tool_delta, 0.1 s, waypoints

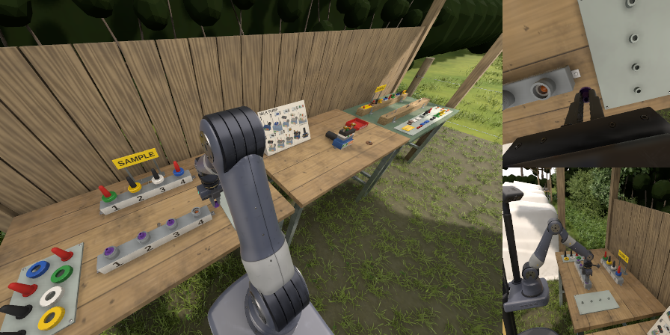R -160 620 456, 1 100 0, 84 0 55, 14. Base. Camera 1579, 0 67 74, 100 0 0

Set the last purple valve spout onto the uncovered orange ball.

R521430490500501499495 B501500500
